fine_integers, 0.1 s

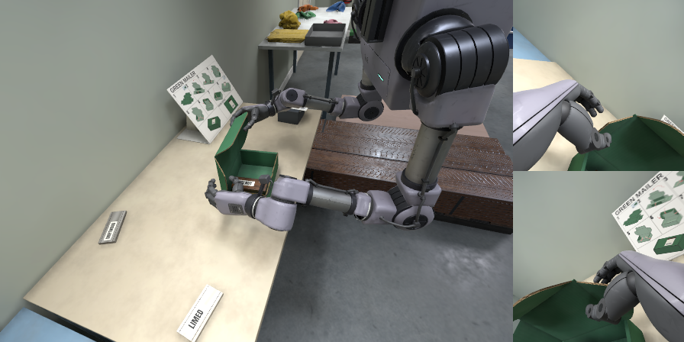R 474 -159 185, 44 87 -23, 89 -46 0, 40, tips 15 19 124, 23 74 126, 5 75 125, -13 75 121, -34 75 109. L 497 135 186, 34 -91 -22, -94 -35 0, 39, tips 15 -19 124, 23 -73 125, 5 -75 125, -13 -75 121, -34 -75 110. Base. Camera 335 651 714, 8 -72 -68, -100 -4 -7
47351,-15919,18520,-17596,-10696,-13855,4048,1480,1905,12440,2293,7423,12558,500,7483,12543,-1329,7509,12146,-3398,7521,10898,49738,13516,18594,16602,-11497,13238,3949,1524,-1942,12401,2285,-7324,12534,500,-7458,12508,-1325,-7455,12138,-3402,-7545,10977,0,0,0

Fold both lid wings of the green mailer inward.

45880,-19946,18634,-18112,-10076,-14406,4055,1489,1889,12442,2256,7424,12554,500,7490,12539,-1285,7519,12141,-3386,7489,10924,51220,16343,18696,16532,-11548,13197,4009,1532,-1920,12402,2277,-7344,12527,500,-7420,12503,-1307,-7464,12135,-3365,-7571,10976,-2,-10,0
